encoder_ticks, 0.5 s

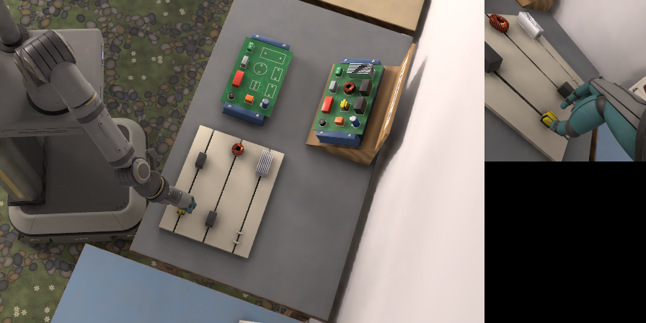R joints 58 24 5 112 55 20 -80, 384 -332 43, 0 1 -100, 92 -38 0, 15, tips 12 20 105, 13 58 105, 5 37 62. Torso joints 497. Base. Camera 437 -818 1687, 6 34 -94, 100 -6 4
2713,2320,2108,3326,2677,2276,1133,15,12,20,105,13,58,105,5,37,62,497,0,0,2048

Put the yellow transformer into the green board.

2739,2347,2137,3327,2716,2251,1079,18,12,18,105,13,60,105,5,36,62,497,0,0,2048
